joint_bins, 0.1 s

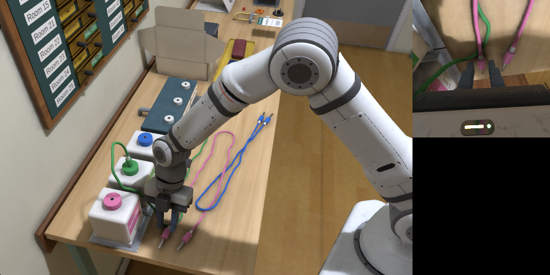R joints -18 40 106 29 38 -112, 538 228 36, -9 28 -96, -96 -30 1, 26. Torso joints 484. Camera 173 573 825, 42 -59 -69, -81 -59 1

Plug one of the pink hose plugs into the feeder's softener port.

127 130 128 128 126 128 59 128
